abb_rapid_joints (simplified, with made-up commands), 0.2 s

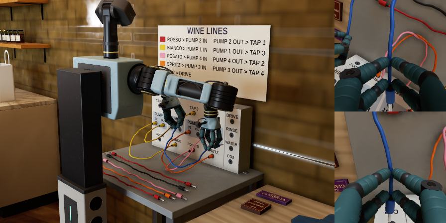R joints 68 71 -84 124 74 -81 -35, 387 -265 158, 3 0 -100, 2 100 0, 0, tips 19 -7 133, 19 10 132, -19 10 132, -19 -9 132. L joints 75 8 -84 114 63 -88 38, 332 -111 237, 19 -26 -95, -38 87 -32, 0, tips 19 8 132, 19 -9 132, -19 -10 132, -19 10 132. Torso joints 833. Base. Camera -872 -1325 663, 67 71 -21, 73 -68 1
T_ROB_R: MoveAbsJ [67.6,71.3,-83.5,124.0,74.1,-80.9,-35.1], v10, fine, tool0;
T_ROB_R: g_MoveTo 0.3;
T_ROB_R: Set_thumb [18.7,-6.5,132.5];
T_ROB_R: Set_index [18.6,10.0,132.2];
T_ROB_R: Set_middle [-18.6,9.8,132.3];
T_ROB_R: Set_ring [-18.6,-9.1,131.9];
T_ROB_L: MoveAbsJ [74.7,7.9,-84.0,114.4,62.9,-87.5,37.8], v10, fine, tool0;
T_ROB_L: g_MoveTo 0.4;
T_ROB_L: Set_thumb [18.6,7.8,132.3];
T_ROB_L: Set_index [18.6,-8.8,132.3];
T_ROB_L: Set_middle [-18.6,-9.6,132.1];
T_ROB_L: Set_ring [-18.6,9.8,131.9];
Set_torso [832.6];
Set_base [0.0,0.0,0.0];

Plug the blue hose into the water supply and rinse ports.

T_ROB_R: MoveAbsJ [68.6,65.0,-87.0,113.2,73.1,-77.3,-40.8], v300, fine, tool0;
T_ROB_R: g_MoveTo 0.0;
T_ROB_R: Set_thumb [18.5,7.6,125.6];
T_ROB_R: Set_index [18.6,-10.1,122.2];
T_ROB_R: Set_middle [-18.6,-9.6,122.4];
T_ROB_R: Set_ring [-18.6,9.3,122.9];
T_ROB_L: MoveAbsJ [74.6,7.9,-83.7,114.0,62.4,-85.9,36.0], v40, fine, tool0;
T_ROB_L: g_MoveTo 0.0;
T_ROB_L: Set_thumb [18.6,-6.5,125.7];
T_ROB_L: Set_index [18.6,10.6,122.8];
T_ROB_L: Set_middle [-18.6,8.9,123.1];
T_ROB_L: Set_ring [-18.6,-8.7,123.0];
